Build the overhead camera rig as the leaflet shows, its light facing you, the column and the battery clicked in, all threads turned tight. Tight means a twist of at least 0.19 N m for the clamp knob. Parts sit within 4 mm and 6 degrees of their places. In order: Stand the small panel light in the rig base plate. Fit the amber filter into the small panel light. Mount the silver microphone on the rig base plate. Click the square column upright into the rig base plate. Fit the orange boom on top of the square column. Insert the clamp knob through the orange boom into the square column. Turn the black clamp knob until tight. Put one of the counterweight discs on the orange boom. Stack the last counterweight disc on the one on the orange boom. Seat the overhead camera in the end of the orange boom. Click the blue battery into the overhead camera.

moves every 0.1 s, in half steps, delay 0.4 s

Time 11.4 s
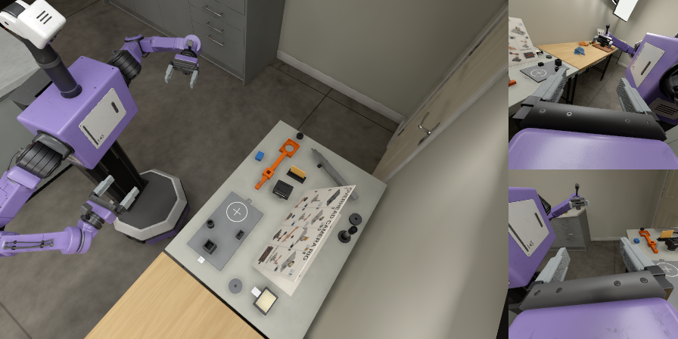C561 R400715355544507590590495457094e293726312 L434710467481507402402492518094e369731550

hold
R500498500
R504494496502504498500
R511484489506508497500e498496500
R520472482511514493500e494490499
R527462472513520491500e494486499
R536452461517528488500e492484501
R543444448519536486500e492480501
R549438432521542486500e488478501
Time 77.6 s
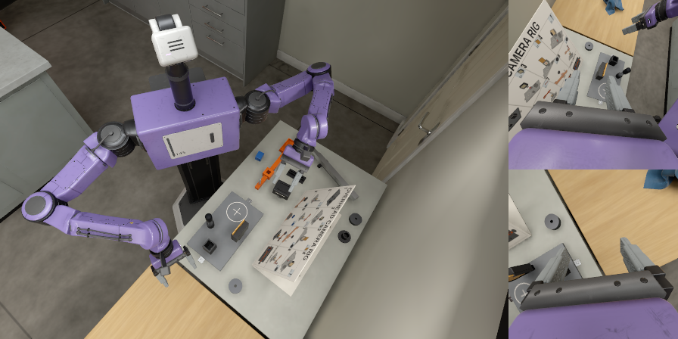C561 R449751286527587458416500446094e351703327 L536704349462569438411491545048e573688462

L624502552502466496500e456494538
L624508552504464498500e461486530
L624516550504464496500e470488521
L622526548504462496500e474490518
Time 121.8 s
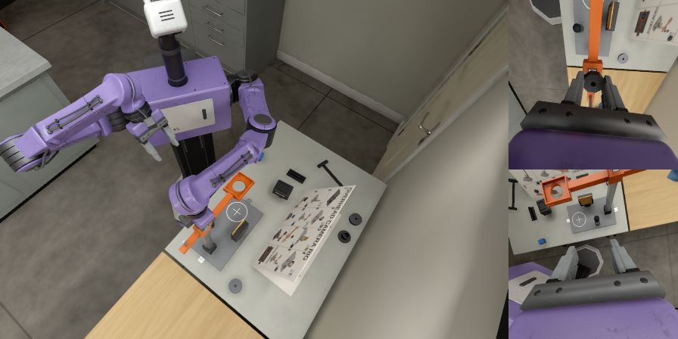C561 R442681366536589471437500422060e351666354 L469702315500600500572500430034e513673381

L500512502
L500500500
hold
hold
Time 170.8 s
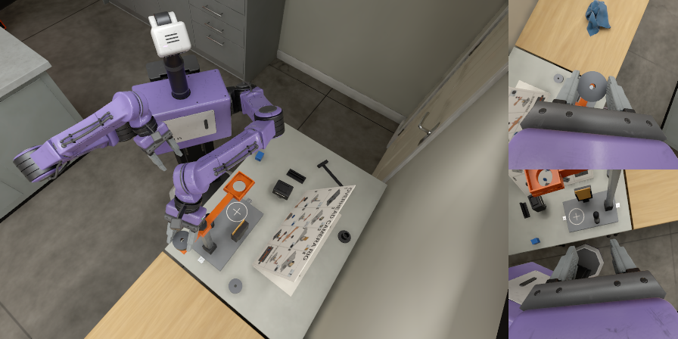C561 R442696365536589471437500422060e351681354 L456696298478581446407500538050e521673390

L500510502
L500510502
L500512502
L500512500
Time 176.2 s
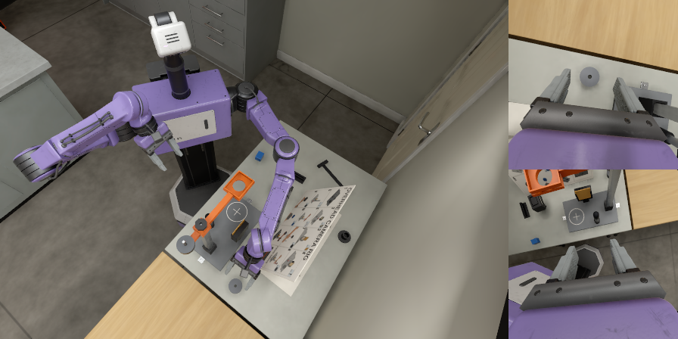C561 R442696366536589471437500422060e351681354 L496768282465582454420499560080e540713388

L500500500500500500500
hold
hold
hold
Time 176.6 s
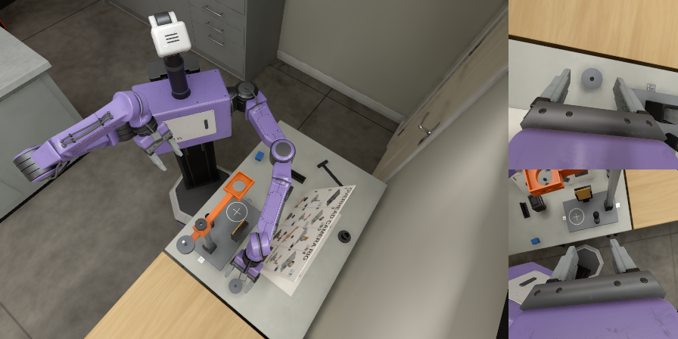C561 R442696366536589471437500422060e351681354 L496772280466582454420500560080e537715386

L496522496
L491544491
L485566487
L486566483
L487556487
L491538491500500500500
L496520498
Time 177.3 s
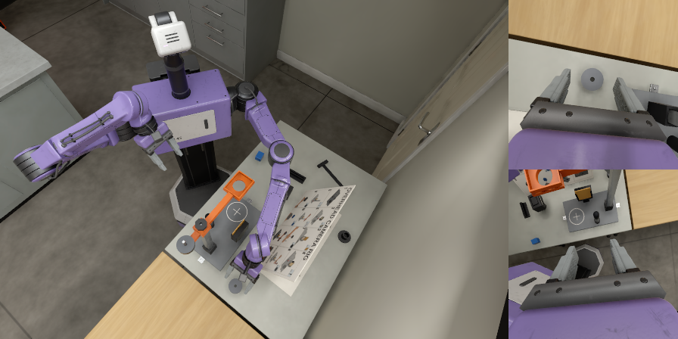C561 R442696366536589471437500422060e351681354 L496775280465582454420500560080e535718385

hold
hold
L502498500500500500460
L500498500500500500460
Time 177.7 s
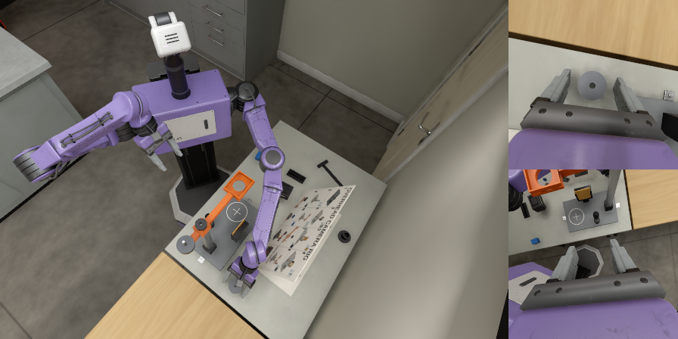C561 R442696365536589471437500422060e351681354 L493786277465582454420500560080e528723383

L500498500500500500460
L500500500500500500490
L500500500500500500490
L500500500500500500490
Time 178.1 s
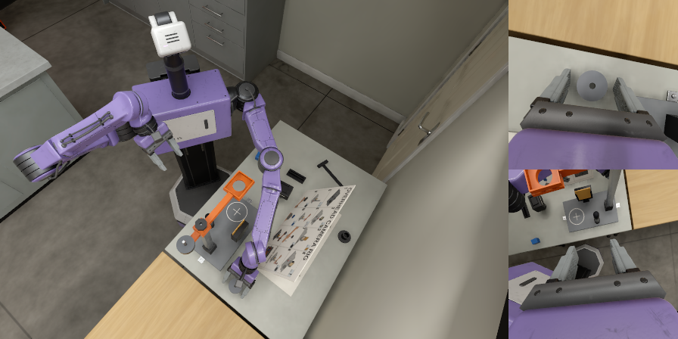C561 R442696366536589471437500422060e351681354 L493787277465582454420500560075e527724383

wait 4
L500474500
L500446502
L505408511498496504500
L509388527493494509500
L516378542491494513500
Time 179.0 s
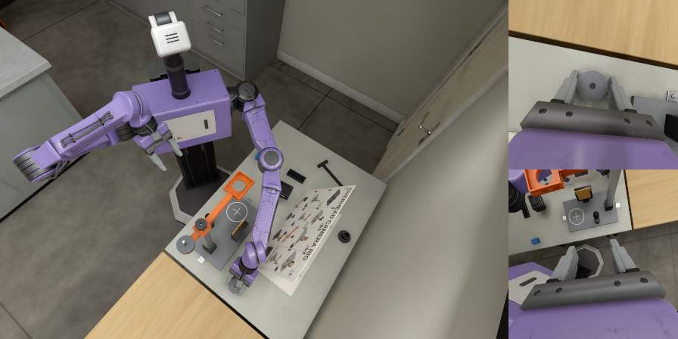C561 R442696366536589471437500422060e351681354 L493787277465582454420500560053e527724383

L517380552493496513500
L509380549497500510500
L498378544502506504500
L489374535508514499500
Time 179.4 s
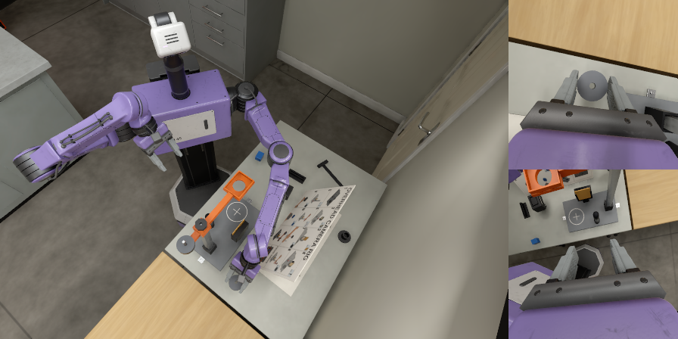C561 R442697365536589472437500422060e351681354 L494773279465581452419499559053e535717385

L483372531511518495500
L479372526513518493500
L474374524511518493500
L466376521511516493500
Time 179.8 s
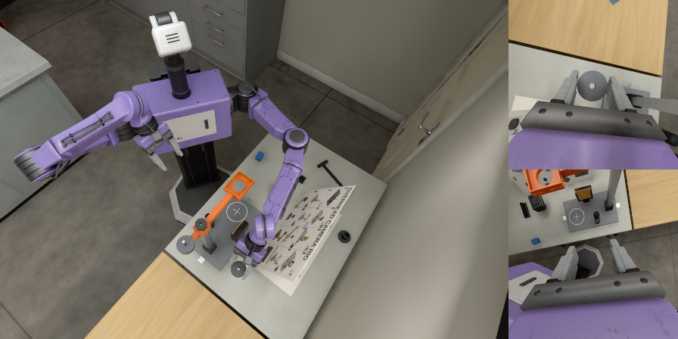C561 R443696366536589471437500422060e351681354 L496749288460577450419496559053e548707393

L454378516510514497500
L435388508508508501500
L418400498503504506500
L406412499499502506500
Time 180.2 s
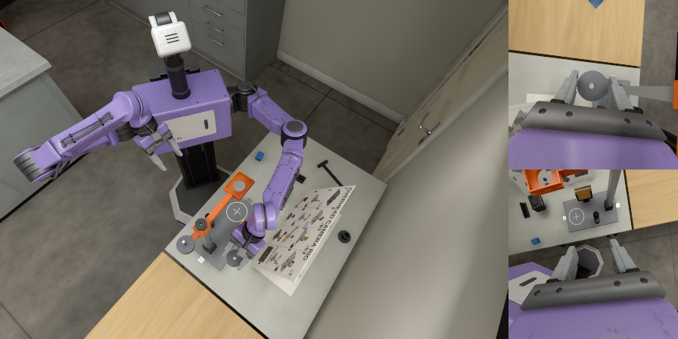C561 R442696365536589471437500422060e351681354 L492726293458582461426494567053e545695393

L399416504495504506500
L400420517490508499500
L407428525486514495500
L423458529487516493500
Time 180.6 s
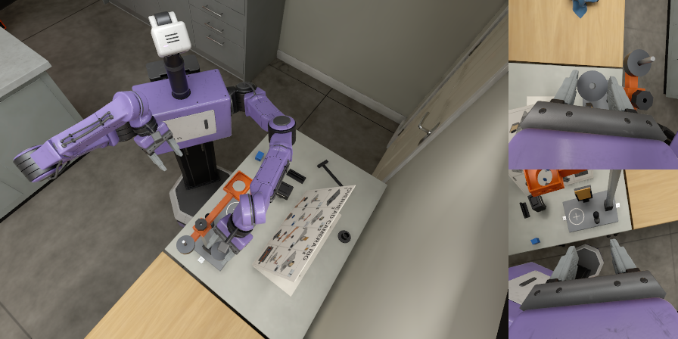C561 R442696366536589471437500422060e351681354 L479706294456583467430491571053e533684389

L441492527491514493500
L466518515494510495500
L487524507
L500518502
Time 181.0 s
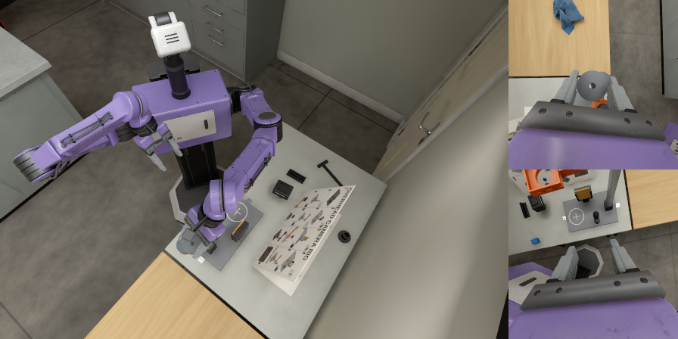C561 R442696365536589471437500422060e351681354 L461692297455582465434496575053e520677387

hold
hold
L500498502
hold
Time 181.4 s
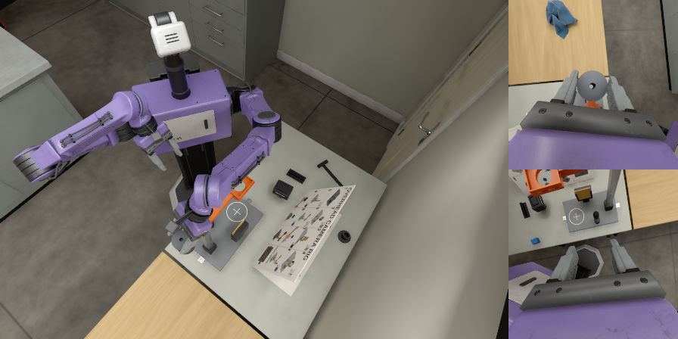C561 R442696365536589471437500422060e351681354 L455695299455582465439500579053e520677387

hold
hold
L500500502
L500504504
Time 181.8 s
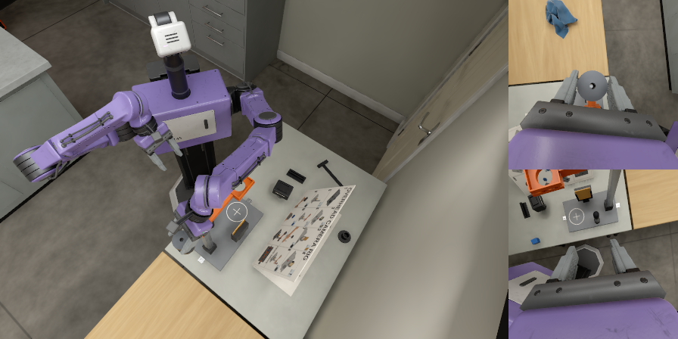C561 R442696366536589471437500422060e351681354 L455695299455582465439500579053e520677387

L500506504
L502510502
L502510500
L500510500498500500500
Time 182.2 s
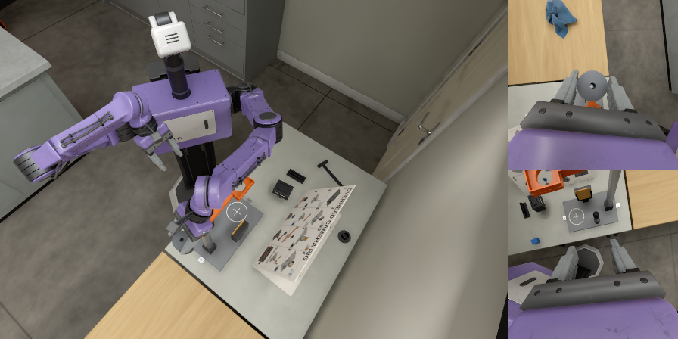C561 R442696365536589471437500422060e351681354 L455695299455582465439500579053e520677387

L500510502
L500510502
L500510502
L500510500
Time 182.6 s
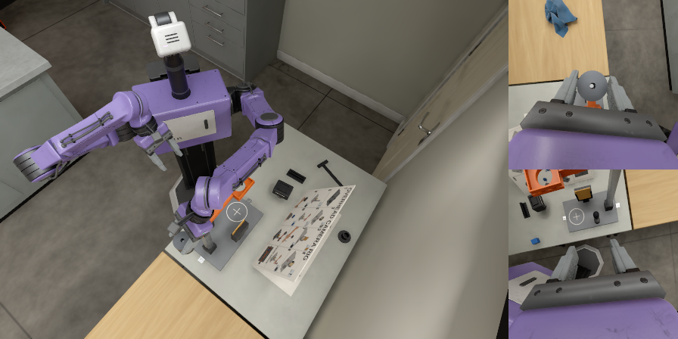C561 R442696365536589471437500422060e351681354 L455697299455582465439500579053e522678387

L500510500
L500510500
L500510502
L500512502
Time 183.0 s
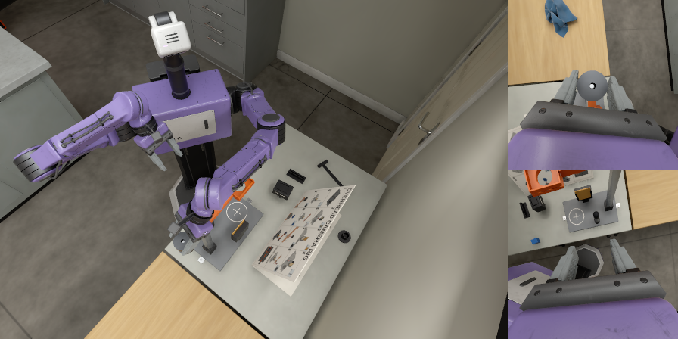C561 R442696366536589471437500422060e351681354 L455700300455582464439501579053e523679387

L500512502
L500510502
L500510502
L500510500
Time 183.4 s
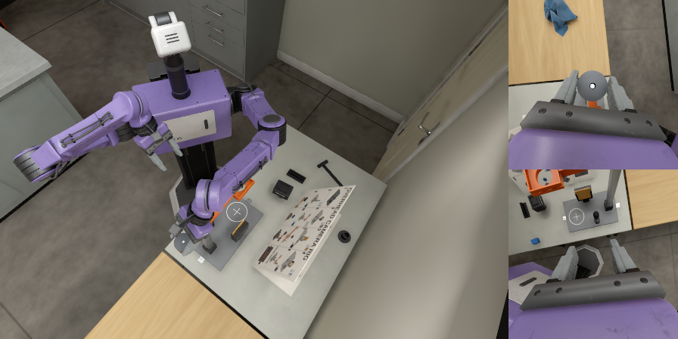C561 R442696365536589471437500422060e351681354 L455702299455582464439501579053e524680387

L500508500
hold
hold
L500498500
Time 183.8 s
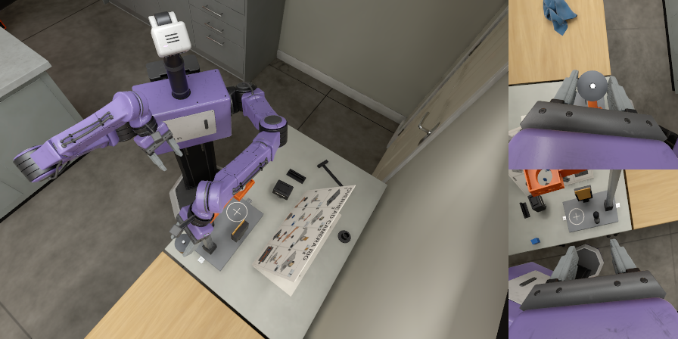C561 R442696365536589471437500422060e351681354 L455704300455582464439501579053e525681387

hold
hold
hold
L500500500500500500521
hold
